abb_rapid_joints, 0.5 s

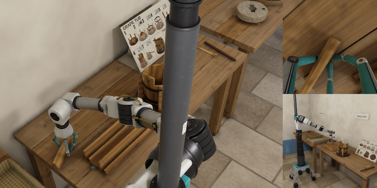R joints 60 18 -70 33 -114 70 -11, 672 -182 11, 2 1 -100, -91 -41 -2, 14, tips 0 -17 199, 8 6 199, -11 7 199. Torso joints 523. Base. Camera -272 390 1459, 45 -54 -71, -77 -64 0
MoveAbsJ [59.6,18.3,-69.8,32.7,-114.0,69.7,-11.0], vmax, fine, tool0;
g_MoveTo 14.0;
Set_thumb [0.0,-17.0,199.1];
Set_index [8.5,6.0,198.6];
Set_middle [-11.0,6.6,198.5];
Set_torso [523.4];
Set_base [0.0,0.0,0.0];

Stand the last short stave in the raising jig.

MoveAbsJ [60.7,20.5,-70.1,37.0,-113.7,72.2,-9.1], vmax, fine, tool0;
g_MoveTo 39.8;
Set_thumb [0.0,-25.7,199.3];
Set_index [23.3,13.7,199.3];
Set_middle [-23.1,12.7,199.3];
